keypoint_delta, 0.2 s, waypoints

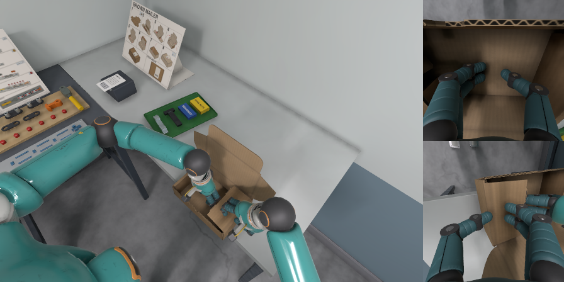R 83 678 224, -27 92 27, -65 -38 65, 20, tips 0 -10 137, 12 27 147, -12 27 147. L -5 740 323, 9 99 4, -70 4 71, 26, tips 0 22 144, 12 -21 146, -12 -22 146. Base. Camera 759, 2 80 61, 100 -2 0

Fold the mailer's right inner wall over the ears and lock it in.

R490511514512502484523517473t500500504i500489497m500488496 L501505503496500502503499495t500501501i500499501m500500500 B500500500
